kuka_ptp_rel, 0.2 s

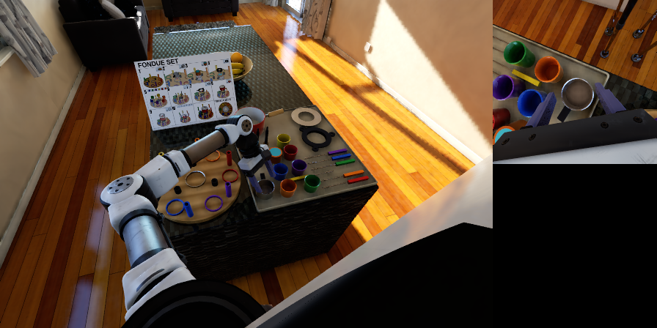R joints -14 73 92 88 77 84 86, 610 -330 801, -46 -19 -87, -38 93 0, 74. Torso joints 647. Base. Camera 237 -39 1435, 57 -33 -76, -50 -87 0

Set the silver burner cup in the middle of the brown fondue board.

PTP_REL {A1 -0.14, A2 -0.36, A3 0.38, A4 0.16, A5 0.35, A6 -0.36, A7 0.03}
